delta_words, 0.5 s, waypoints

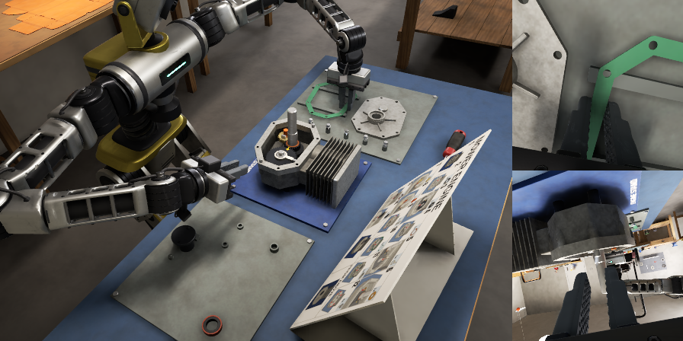R -85 620 671, 60 38 71, -76 0 65, 16. L 215 733 1045, 0 100 0, -84 0 54, 15. Base. Camera 1577, -5 68 73, 100 7 0

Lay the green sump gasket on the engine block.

L up 42 tipaway 0 close 1 B499500500
